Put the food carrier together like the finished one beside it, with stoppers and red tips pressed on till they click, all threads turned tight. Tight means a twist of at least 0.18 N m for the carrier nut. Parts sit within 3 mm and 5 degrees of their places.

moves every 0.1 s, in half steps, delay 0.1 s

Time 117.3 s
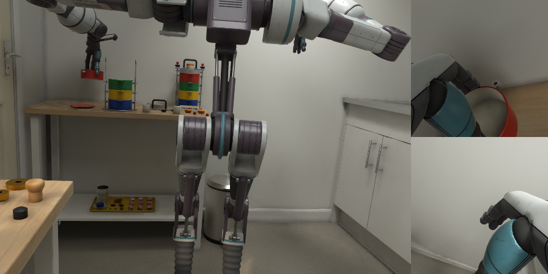C512 R622467710500600501500499600119t521486652i530630654m506630655e682464599 L348513716497600502551503414115t521511653i530376655m506375655e344441579

L556414459498540500500
L556414459498540498500
L556416459498538498500
L556420459498538498500
L556432459498538498500
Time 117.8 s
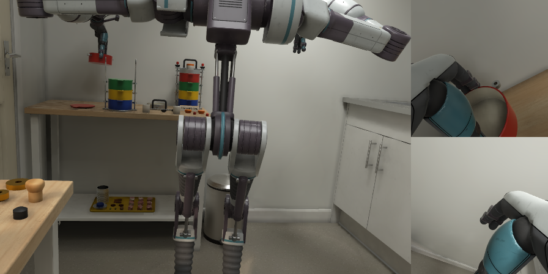C512 R622467710500600501500499600119t521486652i530630654m506630655e682464599 L364490705498600502516503401115t521511653i530376655m506375655e343455567

L556446459498538500500
L556464459498538500500
L556478459498540498500
L556494459498540498500e502516484
L556510459498538498500
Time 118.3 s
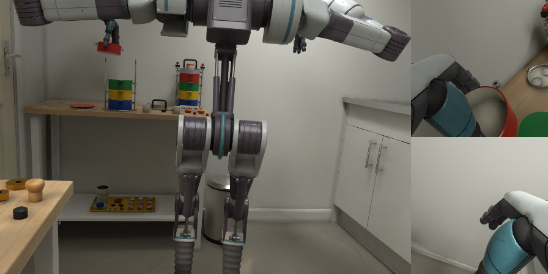C512 R622467710500600501500499600119t521486652i530630654m506630655e682464599 L379479694499600503481503402115t521511653i530376655m506375655e344461563

L556522459498538500500
L554526461498538498500
L544532469498530498500
L527542481498518498500
L512538490498508500500
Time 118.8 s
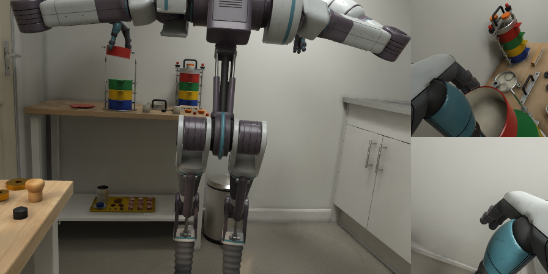C512 R622467710500600501500499600119t521486652i530630654m506630655e682464599 L392486685500600503453502412115t521511653i530376655m506375655e345467559

L503520497
hold
hold
hold
L502498502500498498500
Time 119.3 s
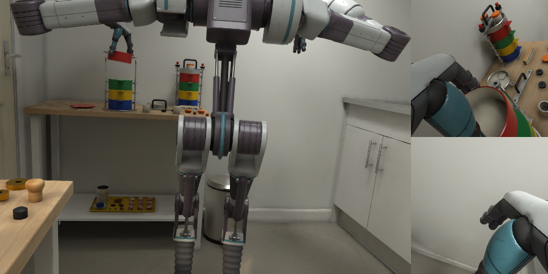C512 R622467710500600501500499600119t521486652i530630654m506630655e682464599 L392489684500600502451502413115t521511653i530376655m506375655e345468559

L503496505501496496500
L505494505499494494500
L505494503
L503496503500498498500t500474505i498509502m502510501
hold
